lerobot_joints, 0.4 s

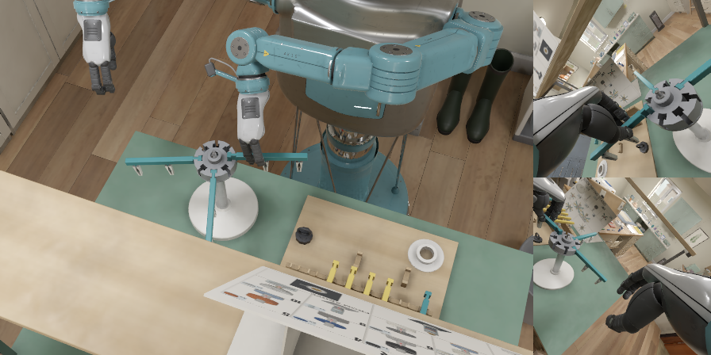R joints 150 85 -108 105 102 -84 3, 426 -420 333, 0 0 -100, 94 34 0, 44, tips 15 17 124, 22 76 125, 4 76 125. L joints 125 -17 -97 82 81 -105 114, 440 -98 245, 8 14 -99, -91 -38 -13, 7, tips 14 -36 125, 22 -58 127, 2 -59 128. Torso joints 299. Base. Camera 1098 232 1400, -46 -21 -86, -38 92 -2
{"right_j1.pos": 149.9, "right_j2.pos": 84.7, "right_j3.pos": -108.0, "right_j4.pos": 105.1, "right_j5.pos": 102.4, "right_j6.pos": -84.4, "right_j7.pos": 3.1, "right_grip.pos": 45, "right_thumb_x.pos": 14.7, "right_thumb_y.pos": 17.3, "right_thumb_z.pos": 124.1, "right_index_x.pos": 21.7, "right_index_y.pos": 75.7, "right_index_z.pos": 125.2, "right_middle_x.pos": 4.3, "right_middle_y.pos": 76.0, "right_middle_z.pos": 125.4, "left_j1.pos": 124.7, "left_j2.pos": -17.0, "left_j3.pos": -97.5, "left_j4.pos": 81.7, "left_j5.pos": 80.9, "left_j6.pos": -104.7, "left_j7.pos": 113.9, "left_grip.pos": 8, "left_thumb_x.pos": 13.5, "left_thumb_y.pos": -36.4, "left_thumb_z.pos": 125.2, "left_index_x.pos": 22.0, "left_index_y.pos": -58.2, "left_index_z.pos": 127.4, "left_middle_x.pos": 2.5, "left_middle_y.pos": -59.4, "left_middle_z.pos": 127.6, "t1.pos": 299.4, "forward.pos": 0.0, "left.pos": 0.0, "turn_left.pos": 0.0}

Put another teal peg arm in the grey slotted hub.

{"right_j1.pos": 149.9, "right_j2.pos": 84.7, "right_j3.pos": -107.9, "right_j4.pos": 105.1, "right_j5.pos": 102.4, "right_j6.pos": -84.5, "right_j7.pos": 3.1, "right_grip.pos": 45, "right_thumb_x.pos": 14.7, "right_thumb_y.pos": 16.7, "right_thumb_z.pos": 124.1, "right_index_x.pos": 21.6, "right_index_y.pos": 75.3, "right_index_z.pos": 125.1, "right_middle_x.pos": 3.8, "right_middle_y.pos": 75.5, "right_middle_z.pos": 125.0, "left_j1.pos": 122.5, "left_j2.pos": -17.2, "left_j3.pos": -98.4, "left_j4.pos": 82.1, "left_j5.pos": 80.0, "left_j6.pos": -104.4, "left_j7.pos": 115.1, "left_grip.pos": 0, "left_thumb_x.pos": 13.6, "left_thumb_y.pos": -48.1, "left_thumb_z.pos": 121.6, "left_index_x.pos": 21.4, "left_index_y.pos": -52.0, "left_index_z.pos": 125.7, "left_middle_x.pos": 3.1, "left_middle_y.pos": -54.8, "left_middle_z.pos": 125.5, "t1.pos": 299.1, "forward.pos": 0.0, "left.pos": 0.1, "turn_left.pos": 0.0}
